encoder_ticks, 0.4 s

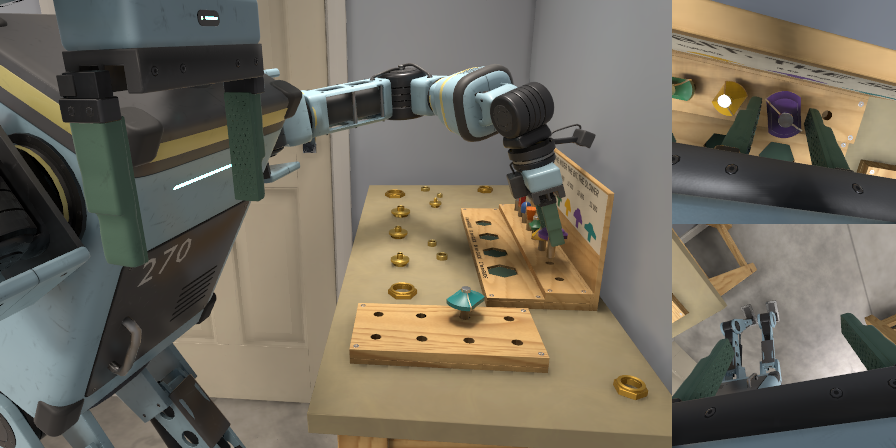R joints 152 59 -80 119 -54 114 -111, 349 -275 301, 1 -1 -100, 0 -100 1, 110. L joints 129 61 -99 106 79 -80 61, 556 353 83, 30 8 -95, 26 -97 0, 45. Torso joints 386. Base. Camera 547 -522 396, -37 87 -33, 92 38 -4
3783,2720,1137,3401,1436,3341,787,110,3513,2742,924,3250,2949,1139,2738,45,386,0,0,2048

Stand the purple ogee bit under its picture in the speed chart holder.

3783,2720,1137,3401,1436,3341,787,110,3509,2743,923,3252,2945,1143,2741,35,386,0,0,2048
